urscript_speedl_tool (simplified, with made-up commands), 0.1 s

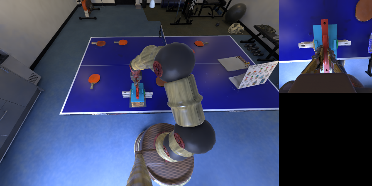R -22 745 517, 2 99 10, 100 -2 2, 12. Base. Head -3 60. Camera 1038, 0 87 49, 100 0 0

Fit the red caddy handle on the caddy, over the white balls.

speedl(in_tool([-0.004, -0.001, 0.011, -0.01, -0.09, 0.08]), a=5)
rq_move(255)
set_base([0.000, 0.000, 0.00])
set_head([0.00, 0.00])
